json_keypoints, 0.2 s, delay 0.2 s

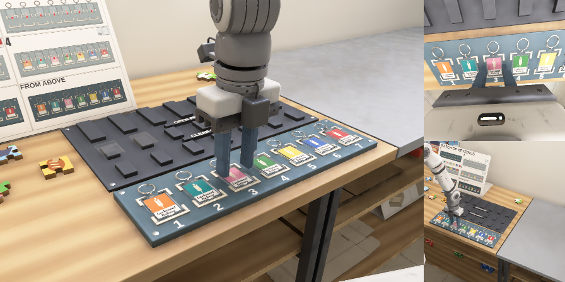R 452 41 24, 0 0 -100, 36 -93 0, 34. Camera 0 197 317, 85 -23 -47, -24 -97 2
{"arm": {"points": [452.5, 41.0, 144.3, 442.5, 66.5, 24.3, 462.3, 15.7, 24.2]}}

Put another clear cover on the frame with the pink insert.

{"arm": {"points": [451.9, 40.3, 139.8, 441.9, 65.2, 19.8, 461.3, 15.4, 19.7]}}
